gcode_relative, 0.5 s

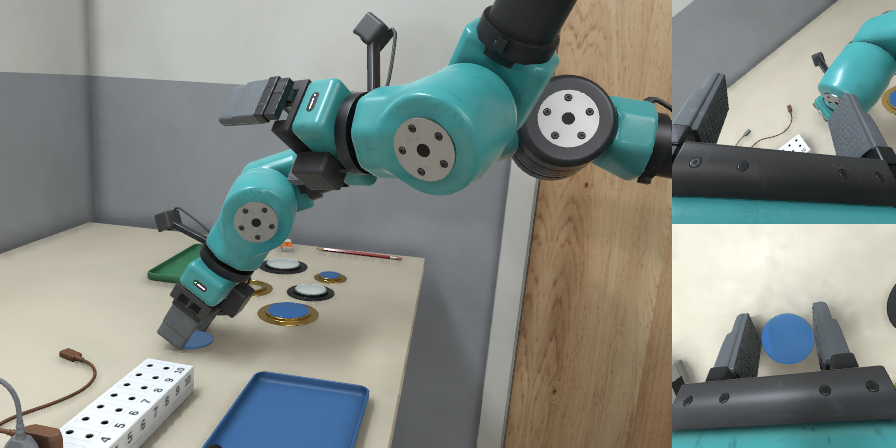R 824 211 20, 49 16 -86, 30 -95 0, 49. L 649 264 279, 99 -10 -13, -16 -80 -58, 94. Camera 283 725 333, 52 -82 -23, -84 -54 6

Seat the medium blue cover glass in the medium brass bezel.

T1 G91 G1 X7.8 Y-18.1 Z47.9 A0.4 B0.2 C-1.1 S46.5
